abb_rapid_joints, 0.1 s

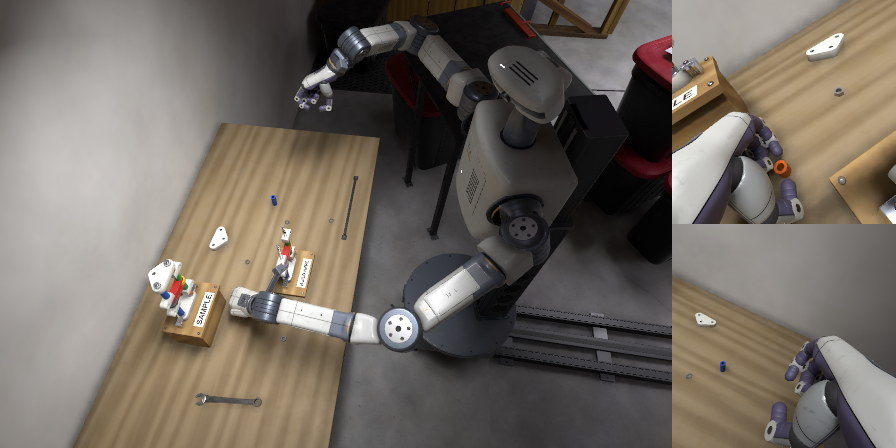R joints 92 73 -68 117 77 -75 63, 533 -289 279, 10 30 -95, 98 -20 4, 15, tips 18 25 107, 17 68 108, 7 43 74, -10 40 66, -21 39 59. L joints 69 30 -73 51 90 -44 -6, 743 187 -2, -5 -24 -97, -93 37 -5, 18, tips 17 -24 106, 17 -70 108, 6 -44 74, -10 -40 66, -21 -39 60. Torso joints 607. Base. Camera 477 712 1157, 1 -56 -83, -100 4 -4
T_ROB_R: MoveAbsJ [91.8,72.6,-68.2,116.8,77.2,-75.2,62.6], vmax, fine, tool0;
T_ROB_R: g_MoveTo 15.3;
T_ROB_R: Set_thumb [17.6,25.4,106.9];
T_ROB_R: Set_index [17.1,68.2,107.8];
T_ROB_R: Set_middle [6.6,43.2,73.8];
T_ROB_R: Set_ring [-9.9,40.2,65.7];
T_ROB_R: Set_little [-21.0,39.5,59.3];
T_ROB_L: MoveAbsJ [68.6,29.8,-72.9,51.4,89.8,-44.2,-6.1], vmax, fine, tool0;
T_ROB_L: g_MoveTo 17.5;
T_ROB_L: Set_thumb [17.2,-24.1,106.3];
T_ROB_L: Set_index [16.9,-69.5,108.0];
T_ROB_L: Set_middle [6.0,-43.8,73.8];
T_ROB_L: Set_ring [-9.6,-40.5,65.7];
T_ROB_L: Set_little [-21.0,-38.8,59.6];
Set_torso [607.3];
Set_base [0.0,0.0,0.0];

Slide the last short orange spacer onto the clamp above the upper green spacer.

T_ROB_R: g_MoveTo 15.5;
T_ROB_R: Set_thumb [17.6,24.7,106.9];
T_ROB_R: Set_index [17.5,68.5,107.9];
T_ROB_R: Set_middle [6.6,43.1,73.8];
T_ROB_R: Set_ring [-9.9,40.2,65.9];
T_ROB_R: Set_little [-20.7,39.5,59.3];
T_ROB_L: MoveAbsJ [68.6,29.8,-72.9,51.5,89.8,-44.2,-6.0], vmax, fine, tool0;
T_ROB_L: g_MoveTo 13.2;
T_ROB_L: Set_thumb [18.1,-29.1,106.3];
T_ROB_L: Set_index [17.9,-64.5,108.0];
T_ROB_L: Set_middle [5.7,-43.9,74.1];
T_ROB_L: Set_ring [-9.7,-40.6,65.1];
T_ROB_L: Set_little [-20.8,-38.8,59.7];
Set_base [0.0,0.1,0.0];
